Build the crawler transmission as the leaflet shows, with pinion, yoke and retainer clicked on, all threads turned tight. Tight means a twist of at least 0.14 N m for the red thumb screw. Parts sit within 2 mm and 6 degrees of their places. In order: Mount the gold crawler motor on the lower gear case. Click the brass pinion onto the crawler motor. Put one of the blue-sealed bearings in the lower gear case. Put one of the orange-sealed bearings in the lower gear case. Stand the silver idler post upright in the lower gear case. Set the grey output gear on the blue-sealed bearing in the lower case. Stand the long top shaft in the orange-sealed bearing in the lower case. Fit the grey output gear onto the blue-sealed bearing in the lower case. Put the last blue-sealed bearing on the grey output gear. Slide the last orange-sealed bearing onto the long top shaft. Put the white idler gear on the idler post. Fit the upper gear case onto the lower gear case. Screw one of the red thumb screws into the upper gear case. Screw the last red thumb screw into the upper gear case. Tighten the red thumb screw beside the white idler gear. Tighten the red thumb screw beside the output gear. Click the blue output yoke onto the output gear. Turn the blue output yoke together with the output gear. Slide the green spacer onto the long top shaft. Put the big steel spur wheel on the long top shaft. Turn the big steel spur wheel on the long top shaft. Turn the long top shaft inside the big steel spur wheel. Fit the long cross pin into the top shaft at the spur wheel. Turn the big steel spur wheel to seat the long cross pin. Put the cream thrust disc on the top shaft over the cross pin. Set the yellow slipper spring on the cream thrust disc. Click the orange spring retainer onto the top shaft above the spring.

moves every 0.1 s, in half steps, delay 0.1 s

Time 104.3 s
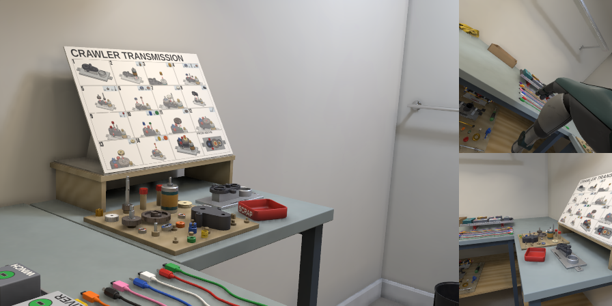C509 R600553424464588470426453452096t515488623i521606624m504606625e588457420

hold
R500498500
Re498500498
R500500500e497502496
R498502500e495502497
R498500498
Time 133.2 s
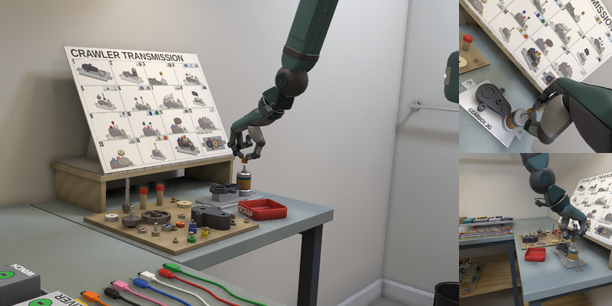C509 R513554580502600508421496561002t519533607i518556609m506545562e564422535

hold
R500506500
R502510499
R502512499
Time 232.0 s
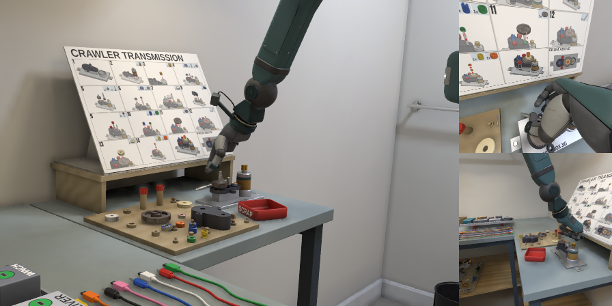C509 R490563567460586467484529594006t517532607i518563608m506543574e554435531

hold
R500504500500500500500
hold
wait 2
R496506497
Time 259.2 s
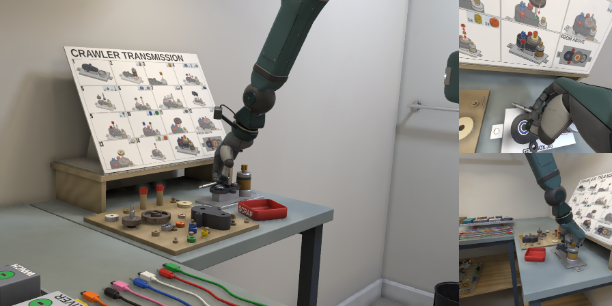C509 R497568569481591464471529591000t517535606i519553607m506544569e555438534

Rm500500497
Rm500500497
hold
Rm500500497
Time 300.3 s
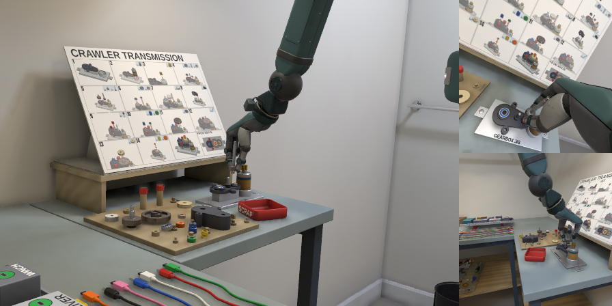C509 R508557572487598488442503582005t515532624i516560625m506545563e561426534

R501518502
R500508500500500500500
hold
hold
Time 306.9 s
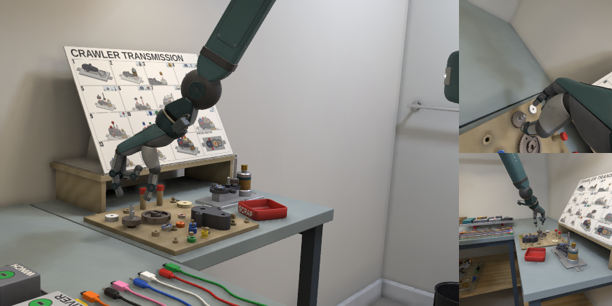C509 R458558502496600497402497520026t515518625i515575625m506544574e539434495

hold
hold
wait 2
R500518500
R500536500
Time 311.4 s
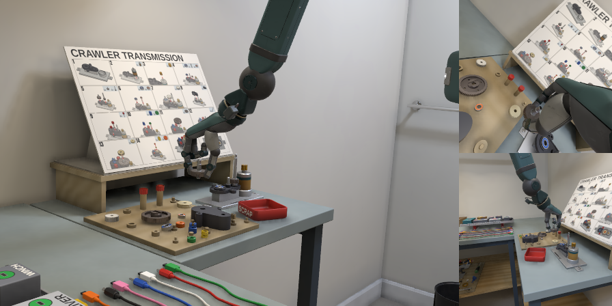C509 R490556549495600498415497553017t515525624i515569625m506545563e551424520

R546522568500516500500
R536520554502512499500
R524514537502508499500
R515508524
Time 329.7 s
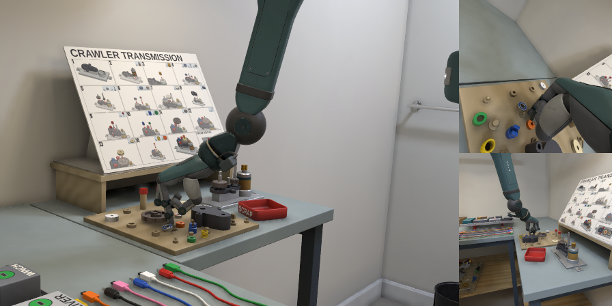C509 R477571504490599502402490518000t521544580i517547624m506544575e538438497

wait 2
R500500496
R498500492500498500500
R500500491
R500500491500498500500
R500500491500498500500
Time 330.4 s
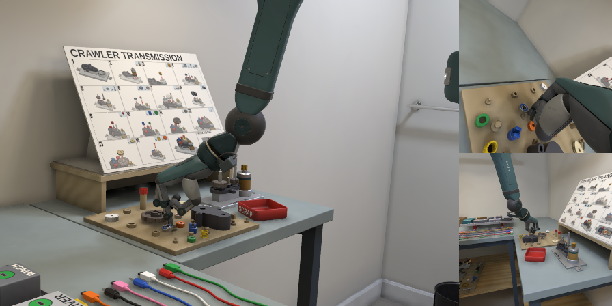C509 R477571503490599502402490517000t521544580i517547624m506544575e538438496

R497500490
R497500490500498500500
R498500492
R499500494
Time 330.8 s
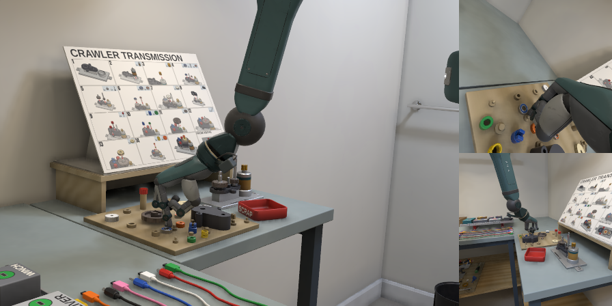C509 R476571501490599502402490515000t521544580i517547624m506544575e538438495

hold
hold
hold
R502488504
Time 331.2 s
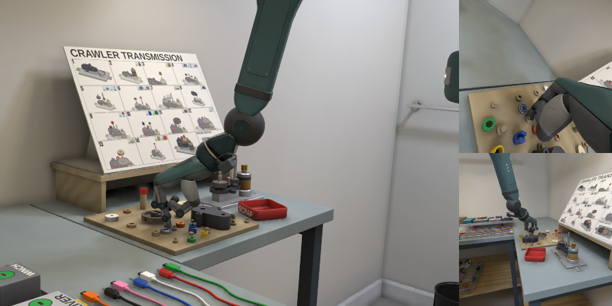C509 R476571500490599501402490515000t521544580i517547624m506544575e538438495

R502476508
R503470519500504500500
R504470532500506500500
R508472553500510500500
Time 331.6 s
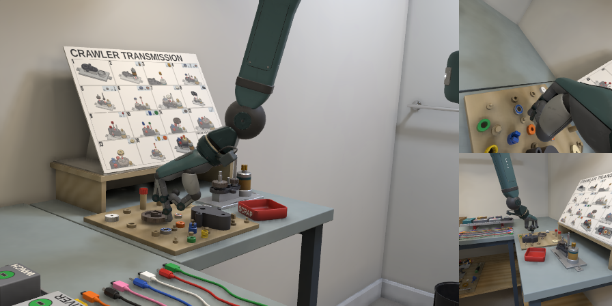C509 R477567503490599502402490517000t521544580i517547624m506544575e540434497

R508474570500514500500
R511484576499516498500
R510494574500514500500
R508502562500510500500
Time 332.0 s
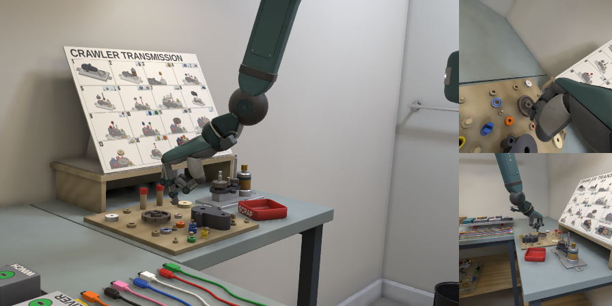C509 R478562516490600502404490526000t521544580i517547624m506544575e542431504

R506506545500508500500
R504504529500506500500
R503502519
R501500511
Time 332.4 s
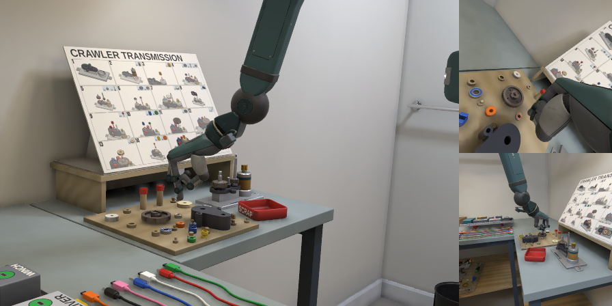C509 R480563524491600503406490531000t521544580i517547624m506544575e543432508

hold
hold
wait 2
R503504496496504502500
R504506491493508504500
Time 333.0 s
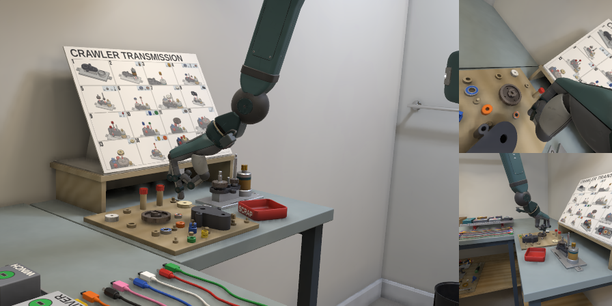C509 R480563525490599503406490532000t521544580i517547624m506544575e543432508

R505508488490510503500
R505508488490510503500
R507510487490510503500
R507510487491510505500
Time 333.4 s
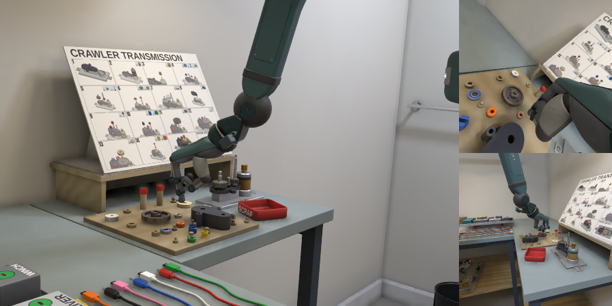C509 R481565523488599497408490539000t521544580i517547624m506544575e542433508

R507510487491510505500
R507510487491510505500
R506516490490508503500
R502522492494506501500
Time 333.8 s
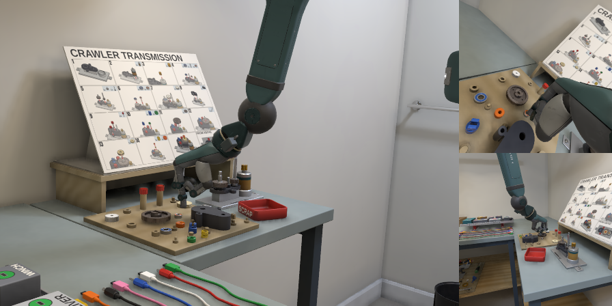C509 R482567520484598492412490546000t521544580i517547624m506544575e542435507

R501522497496504502500
R502518499
R500510500
R500504500
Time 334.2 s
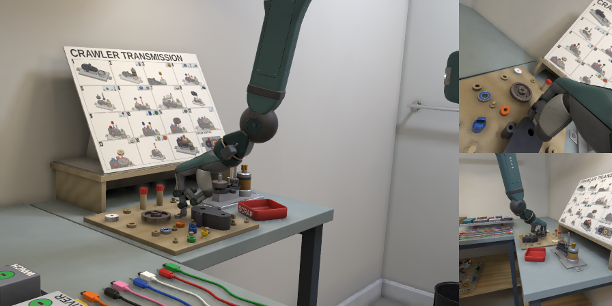C509 R482571519483598489413490548000t521544580i517547624m506544575e541439507

hold
hold
R496500505
R493500508
R490500510
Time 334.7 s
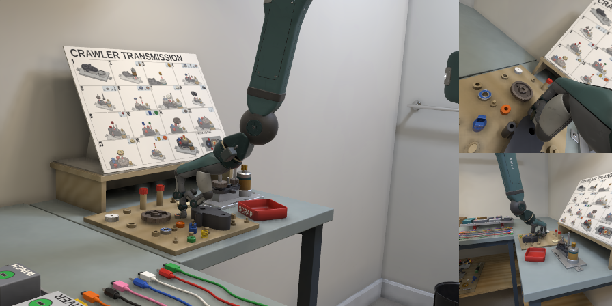C509 R481572520483598490413490548000t521544580i517547624m506544575e541439507

R490500510500502500500
R490500510
R490500510
R490500510
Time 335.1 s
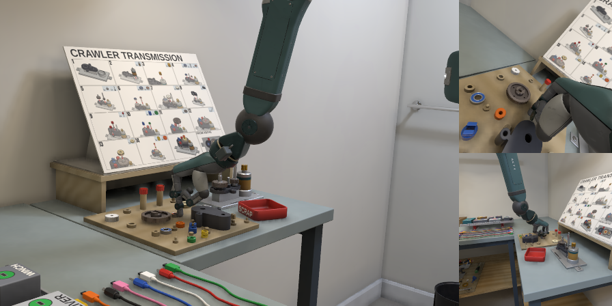C509 R479572522483598490413490549000t521544580i517547624m506544575e541440508

R492500511500502500500
R492500511
R491498509
R496486502
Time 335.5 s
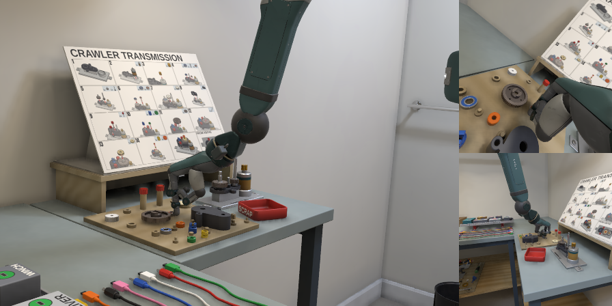C509 R477572524483598490414490550000t521544580i517547624m506544575e541440509

R502474492501496497500
R505466484503492494500
R502466478505488493500
R500468475506486490500
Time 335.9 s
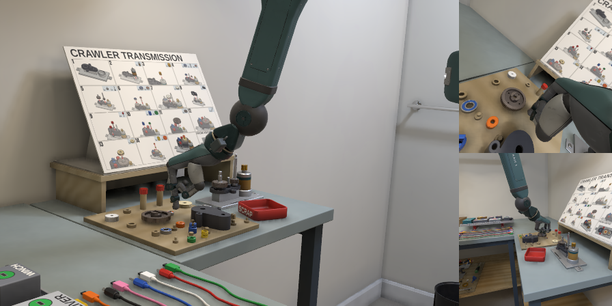C509 R478566522486599491412492546000t521544580i517547624m506544575e542434507

R499470473506486490500
R501472477504488491500
R501478481503490494500
R501488488
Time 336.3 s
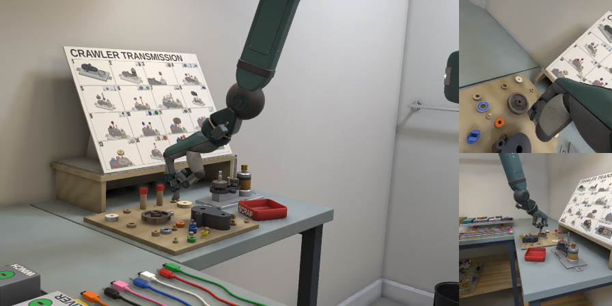C509 R478561517493600493407496538000t521544580i517547624m506544575e543428504

hold
R500500500
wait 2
Rt500501507i499509503
Rt498493527i497528505
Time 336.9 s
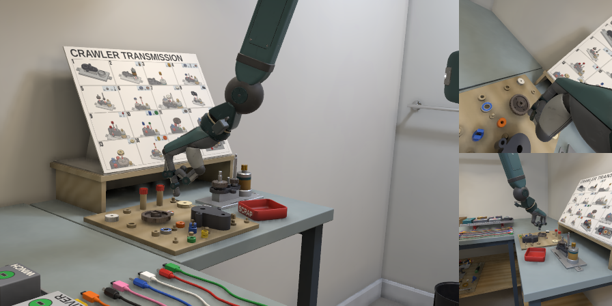C509 R478559517494600494407496536000t521544581i517547624m506544575e543428504

Rt496470542i497546502
Rt495447534i499548497
Rt496452517i500534495
Rt498470501i501517496
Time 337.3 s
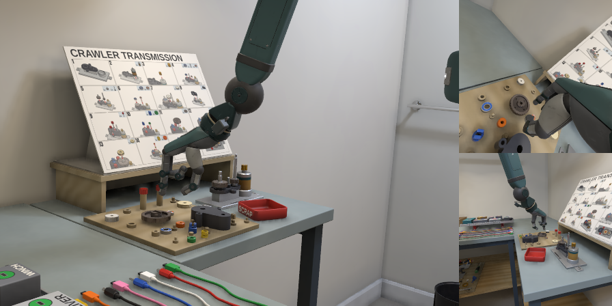C509 R478560517494600494407496536046t517508625i515594627m506544575e543428504

Rt499488498
hold
hold
R498496483500496500500t500505501i500495501
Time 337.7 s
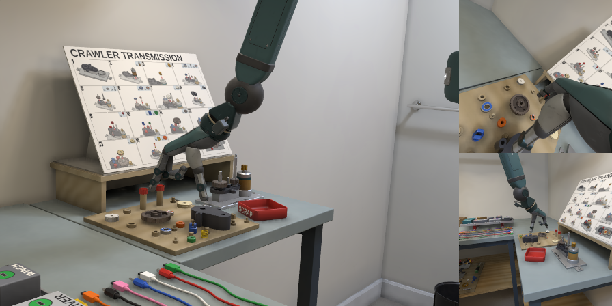C509 R478560517494600494407496536072t515488623i515605624m506544575e543428504

R495494469500492500500t500515501i500488501
R493496458500492500500t500516500i500487501
R494500455500492500500t500513496i500487494
R494504455500492500500t500510489i500487486
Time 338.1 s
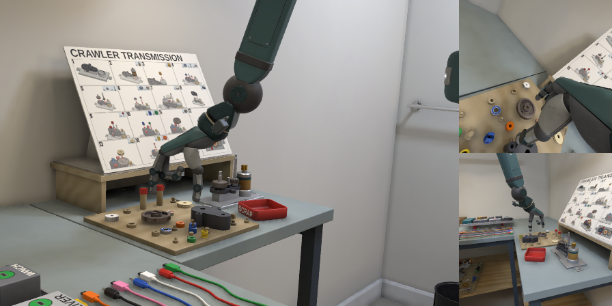C509 R477559509494600494405496531047t515505623i515589624m506544575e543427500

R493508454500490500500t501511484i501488483
R492514456500492500500t501509486i501490488
R494520460500492500500t501513492i501490495
R495524466500494500500t501510497i501491499
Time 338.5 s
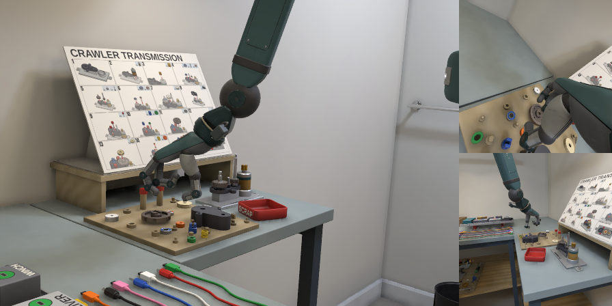C509 R476562501495600493403497525026t517518607i516574608m506544575e541429495

R495522473500494500500t500505499i500495500
R497520481i501497500
R499512489i500499500
R499506494t500501500i500499500
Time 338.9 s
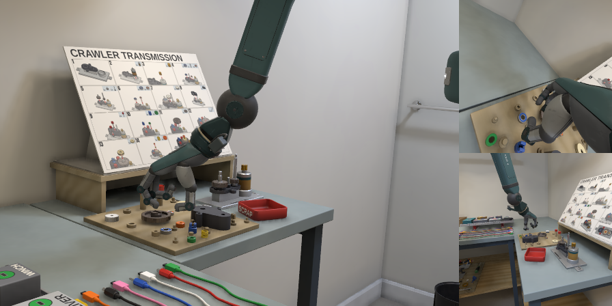C509 R475566497495600493403497523018t517523606i517568608m506544575e539433493

R501502497i500498500
Rt500507498i501492497m500500497
Rt500503499i500497499m500500499
Rt501501501i500502501m500500501
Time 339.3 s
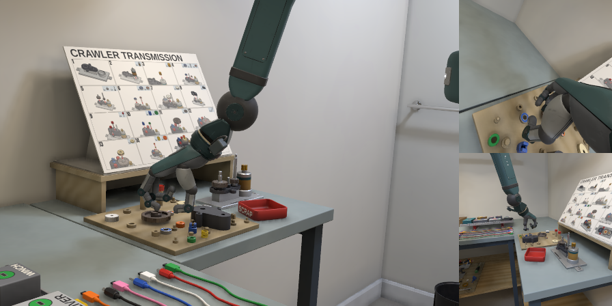C509 R475566496495600493403497523011t517528605i518563606m506544573e539433493

Rt500499501m500500502
Rt500499501m500500501
hold
R500502500
R500514500
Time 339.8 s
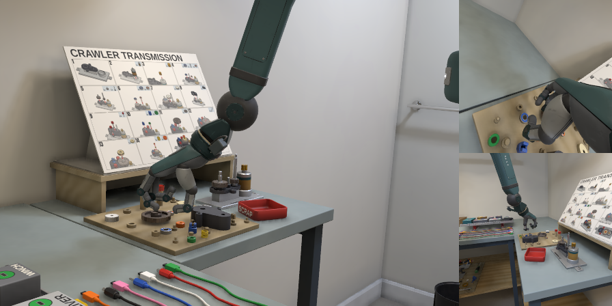C509 R475566496495600493403497523014t517526607i518567608m506544574e539433493

R500528500
R500536500
R501538502
R501530502
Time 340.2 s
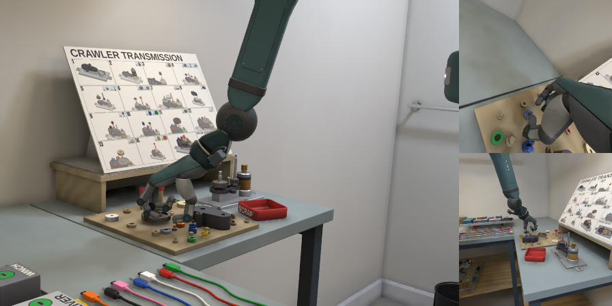C509 R475573496495600493403497523014t517526607i518567608m506544574e537439493

R501520502
R500510500
hold
hold
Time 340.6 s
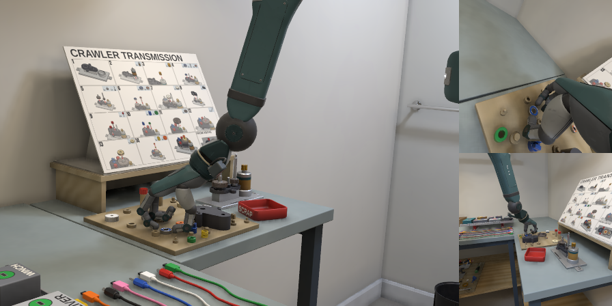C509 R475576496495600493403497523014t517526607i518567608m506544574e537442493

hold
Rt500505500i500495500
hold
Ri501495500
Rt501502500i501495500
Rt500498499i500498499
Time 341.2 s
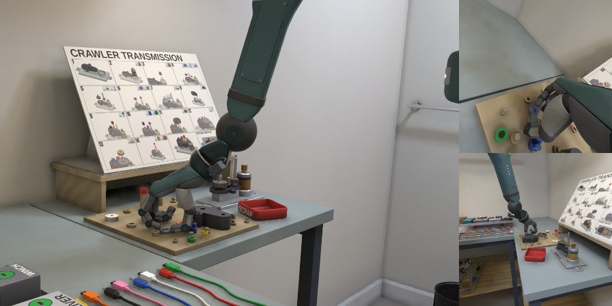C509 R475575496495600493403497523008t517530607i518563608m506543574e537442493

R500500500t500501498i500497498m500500498
R500494500m500500497
R500484500t501503499i501496499m500500497
R500476500t501504499i501495498m500500497
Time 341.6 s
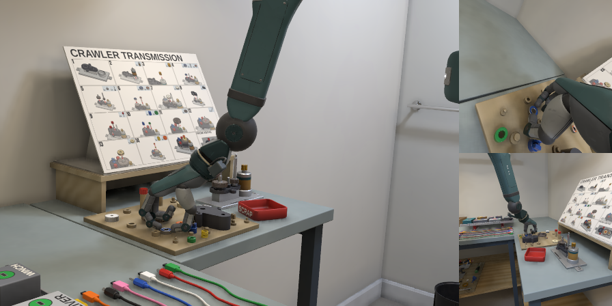C509 R475575496495600493403497523008t517530606i518562608m506544572e537440493

R500474500i501494498m500500497
R500478500t500505498i501493497m500500497
Rt500506497m500500497
hold
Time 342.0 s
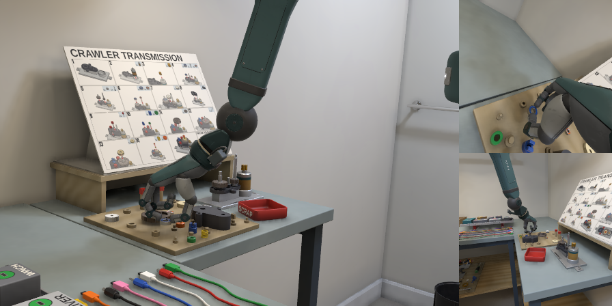C509 R475570496495600493403497523008t518530607i518562608m506544568e538437493

Rm500500497
hold
R501490506m500500497
R506472520500504500500
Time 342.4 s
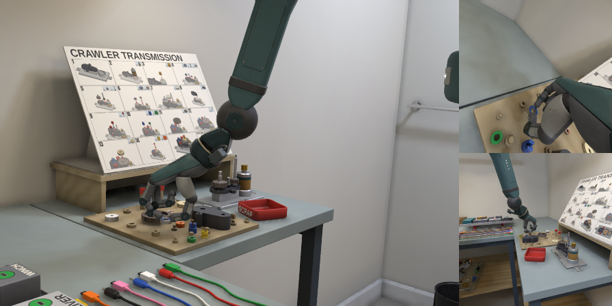C509 R475570496495600493403497523007t518530607i518562608m506544565e538436493

R512452535500508500500
R518436551500510500500m500501499
R524430566500514500500
R528436582500518500500
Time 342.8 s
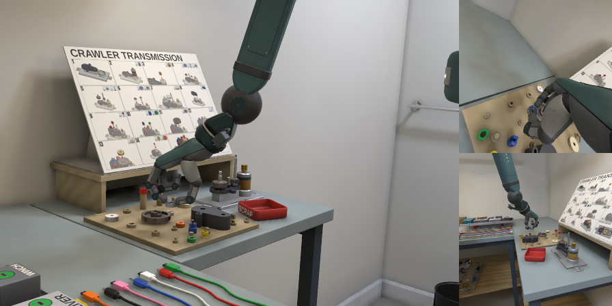C509 R478559504494600494404496528008t518530607i518562608m506544563e543425498

R532450594500520500500
R534466602501520497500
R536480605501522497500
R537492607500522500500
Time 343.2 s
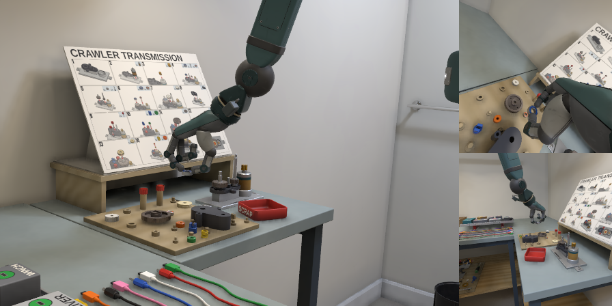C509 R485550523494600494409497541008t518530607i518562608m506545563e550418508

R538502609500522500500
R538508609500522500500
R537516607500522500500
R535522599500520500500
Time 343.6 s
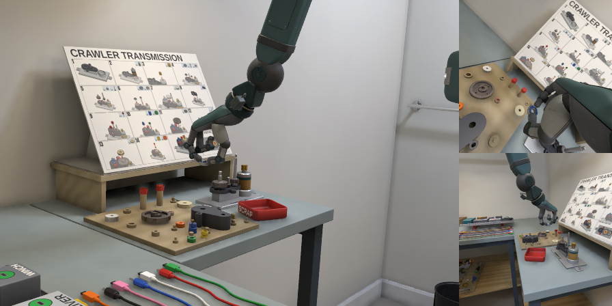C509 R492550545493600495417497556008t518530607i518562608m506545563e554419519

R531524583502516499500
R523520565502512499500
R517516545500508500500
R511510528500506500500
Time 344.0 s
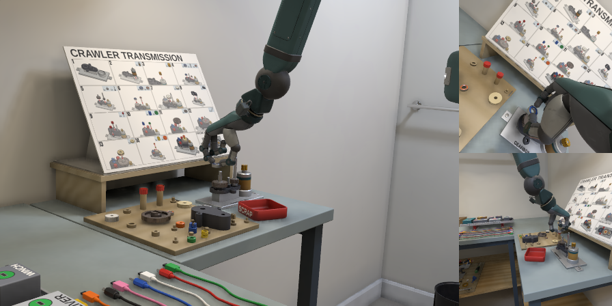C509 R497555560493600496423497564008t518530607i518562608m506545563e556424527

R507506517
hold
hold
R500500500501500502500
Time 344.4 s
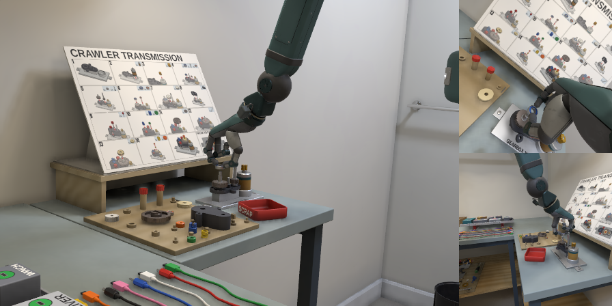C509 R499556563493600496425497566008t518530607i518562608m506545563e556425528

hold
hold
hold
R502504499
R502510499
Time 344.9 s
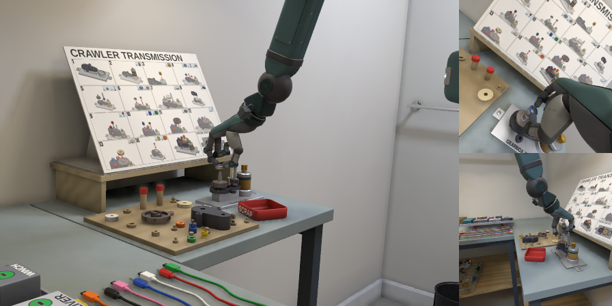C509 R499556563492600497425496566008t518530607i518562608m506545563e556425528

R500512500
R500510500
R500506500
hold
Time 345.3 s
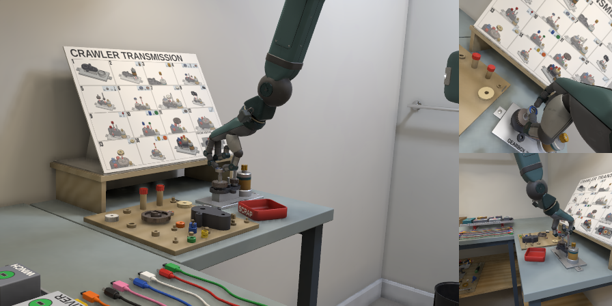C509 R499558563492600496425496566008t518530607i518562608m506545563e555427528

hold
R500514500
R500526500t499506497
R500530500
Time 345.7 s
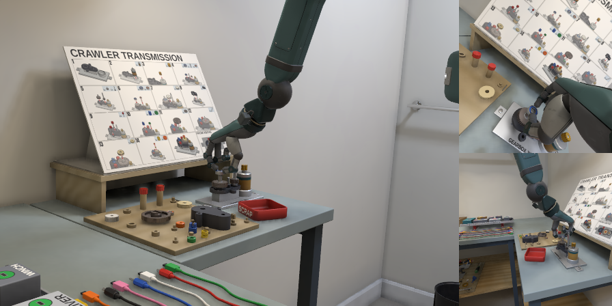C509 R499561563492600496425497566008t518530607i518562608m506545563e555429529

R498520501
R500510500
hold
hold
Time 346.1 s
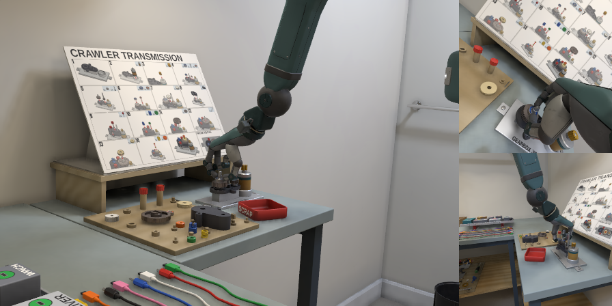C509 R499564563492600496425496566008t517530607i518562608m506545563e554431529

hold
Rt500503498i501496498
Rt500500499i500499500
Rt500498500i500502500
Rt499495501i499505500
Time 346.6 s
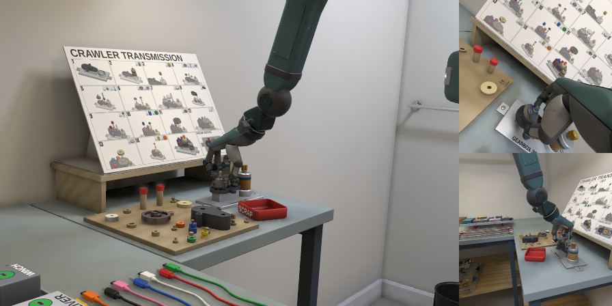C509 R499564563492600496425496566008t517530607i518562609m506545563e554431529

hold
Rt500498500i499504500m500499503
Rm500500506
Rt501501499i500501499m500500506
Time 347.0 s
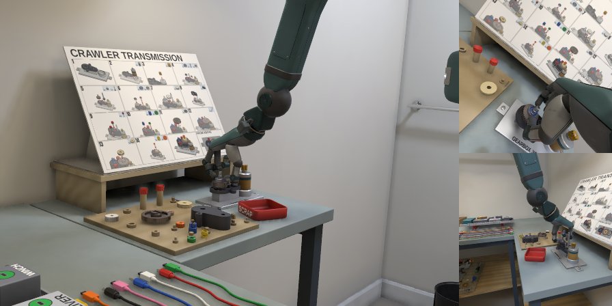C509 R499564563492600496425496566015t516526607i517567609m506544565e554431529

R500490500i500500499m500500506
R500472500m500499505
R490464485500496500500m500499504
R470468457500490500500
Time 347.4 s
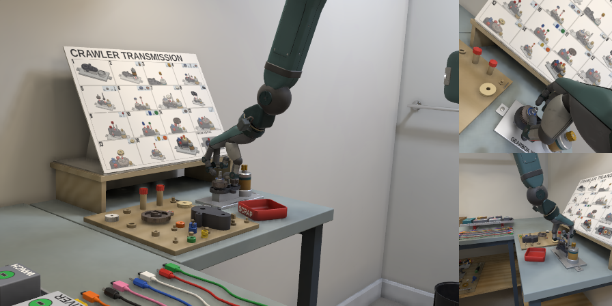C509 R499560563492600497425496566014t517527607i517567608m506543572e555427528

R454482432499484498500
R443494415499480498500
R438504410500480500500
R437514409500480500500
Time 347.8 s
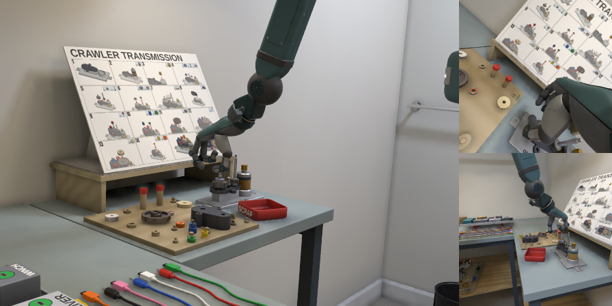C509 R489557549493600495417497556014t517527607i517567608m506543574e550426519

R442522413500480500500
R449534421500482500500
R457538437501486502500
R470536453498490501500
